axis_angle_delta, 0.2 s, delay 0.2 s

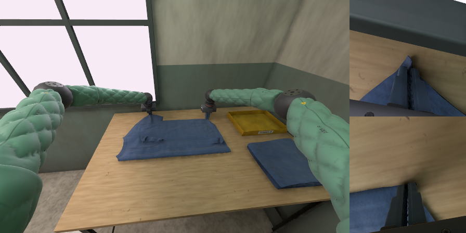R 1019 -135 14, 0 0 -100, 23 -97 0, 4. L 1018 349 17, 40 10 -91, 24 -97 0, 4. Base. Head 8 35. Camera 153 14 631, 81 11 -58, 14 -99 0

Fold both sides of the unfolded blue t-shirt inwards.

right position: -0.2 -0.1 0.0; rotation: 0.29 -0.96 -0.01 1.2; gripper: 0.0
left position: -0.8 -0.1 0.6; rotation: 0.34 -0.94 0.08 0.1; gripper: 0.6
base: 0.0 0.0 0.0
